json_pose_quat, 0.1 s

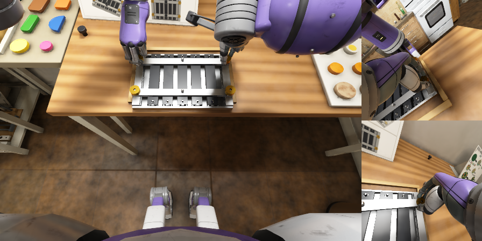R 487 -134 49, 0 0 -100, 85 -52 0, 17, tips 10 28 124, 24 57 124, 5 63 125, -10 43 56. L 484 126 50, -1 -1 -100, 99 -11 -1, 17, tips 22 -30 124, 23 -63 125, 5 -61 125, -10 -43 56. Base. Head 0 69. Camera 132 0 434, 36 0 -93, 0 -100 0
{"right": {"position": [0.487, -0.134, 0.049], "rotation": [0.001, 0.873, 0.488, -0.001], "gripper": 0.017, "thumb": [0.010, 0.028, 0.124], "index": [0.024, 0.057, 0.124], "middle": [0.005, 0.063, 0.125], "ring": [-0.010, 0.043, 0.056]}, "left": {"position": [0.484, 0.126, 0.050], "rotation": [0.001, -0.745, -0.668, 0.006], "gripper": 0.017, "thumb": [0.022, -0.030, 0.124], "index": [0.023, -0.063, 0.125], "middle": [0.005, -0.061, 0.125], "ring": [-0.010, -0.043, 0.056]}, "base": [0.000, 0.000, 0.000], "head": [-0.001, 1.201]}

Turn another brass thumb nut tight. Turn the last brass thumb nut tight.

{"right": {"position": [0.498, -0.135, 0.049], "rotation": [0.001, 0.875, 0.484, 0.000], "gripper": 0.002, "thumb": [0.029, 0.060, 0.111], "index": [0.021, 0.050, 0.121], "middle": [0.005, 0.046, 0.116]}, "left": {"position": [0.492, 0.127, 0.050], "rotation": [0.001, -0.747, -0.664, 0.000], "gripper": 0.002, "thumb": [0.007, -0.058, 0.112], "index": [0.022, -0.049, 0.119], "middle": [0.006, -0.049, 0.119], "ring": [-0.010, -0.042, 0.056]}}
